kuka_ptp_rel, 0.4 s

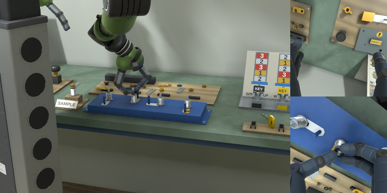R joints -57 -27 98 -48 -74 -79, 257 -120 54, 9 -5 -99, -87 48 -10, 4, tips 0 -11 129, 12 10 130, -12 11 130. L joints 14 -30 130 -31 -110 -77, 243 296 216, 8 -12 -99, -57 81 -15, 126, tips 0 75 145, 12 -74 147, -12 -74 147. Torso joints 833. Base. Camera -737 -1037 552, 70 62 -35, 65 -76 -1

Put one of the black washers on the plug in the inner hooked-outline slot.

R: PTP_REL {A1 -0.02, A2 0.41, A3 -1.34, A4 -0.21, A5 0.61, A6 0.74}
R: GRIP(0.0)
